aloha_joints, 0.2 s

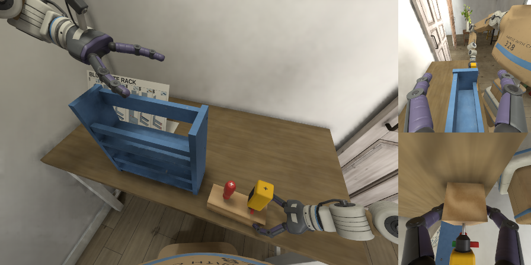R joints 29 72 -85 123 -10 -10 -51, 245 -208 47, 27 65 -71, -92 39 0, 63, tips 0 -40 145, 0 39 146. L joints 105 33 -88 65 -62 72 134, 425 104 463, -31 -89 -34, -94 33 -1, 126, tips 0 74 146, 0 -74 146. Torso joints 567. Base. Camera 96 -4 634, 66 -2 -75, -4 -100 0
[1.829, 0.576, -1.535, 1.138, -1.080, 1.260, 2.339, 1.00, 0.000, 0.074, 0.146, 0.000, -0.074, 0.146, 0.510, 1.262, -1.487, 2.149, -0.181, -0.171, -0.885, 0.50, 0.000, -0.040, 0.145, 0.000, 0.039, 0.146, 0.567, 0.000, 0.000, 0.000]

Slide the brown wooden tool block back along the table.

[1.829, 0.576, -1.536, 1.137, -1.080, 1.261, 2.338, 1.00, 0.000, 0.074, 0.146, 0.000, -0.074, 0.146, 0.515, 1.261, -1.486, 2.147, -0.191, -0.163, -0.886, 0.43, 0.000, -0.041, 0.145, 0.000, 0.041, 0.146, 0.567, 0.000, 0.000, 0.000]
